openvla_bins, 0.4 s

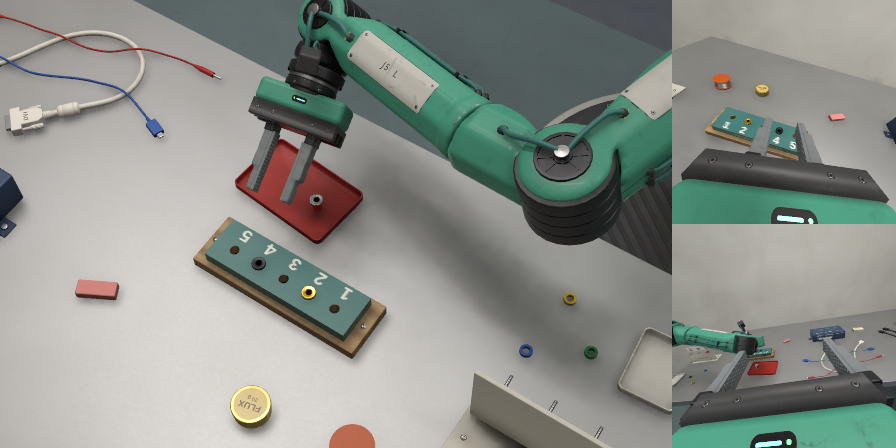R -12 -522 1409, -54 76 -36, -84 -45 32, 110. L -76 -44 1333, -36 93 -5, -90 -34 27, 34. Camera 1223, -6 -53 -84

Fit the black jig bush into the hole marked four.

done
